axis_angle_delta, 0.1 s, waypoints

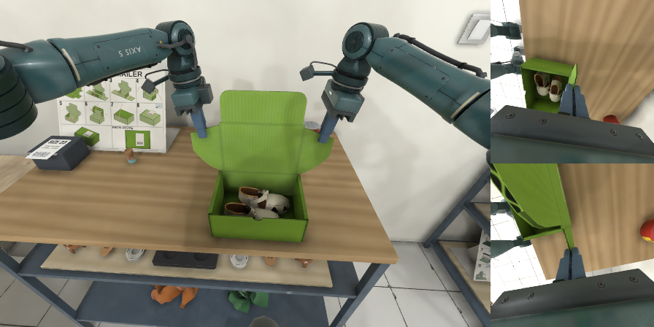R 601 -149 213, 1 16 -99, 100 -1 1, 2. L 602 149 213, 1 -15 -99, 100 -3 1, 2. Base. Head 4 38. Camera 116 6 496, 79 6 -61, 7 -100 0

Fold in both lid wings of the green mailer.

right position: 0.0 0.0 -0.1; rotation: 0.06 0.91 -0.40 0.9; gripper: 0.3
left position: -0.1 0.1 0.0; rotation: -0.19 0.33 0.93 0.3; gripper: 0.4
base: 0.0 0.0 0.0
head: -0.1 0.0
